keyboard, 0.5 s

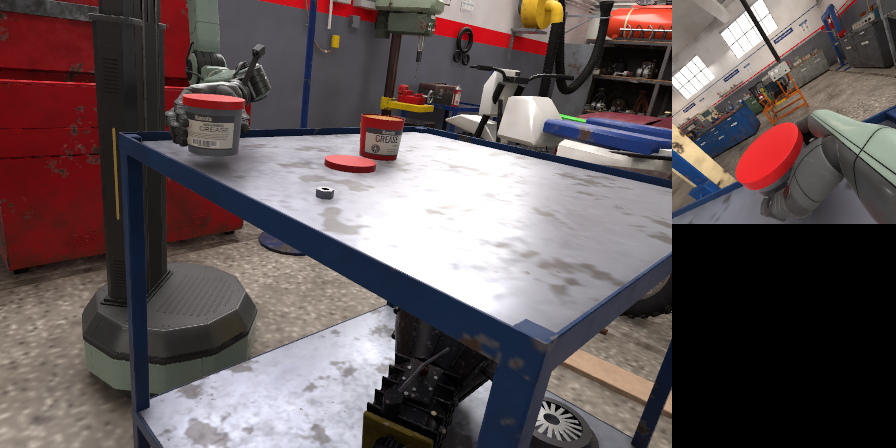R -209 137 875, 37 36 -85, -92 0 -40, 85, tips 20 4 149, 26 109 150, 5 108 150, -16 108 146. Camera 1092, 3 33 94, 99 -10 0

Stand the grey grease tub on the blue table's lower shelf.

> a26 r20 w67 q16 x15
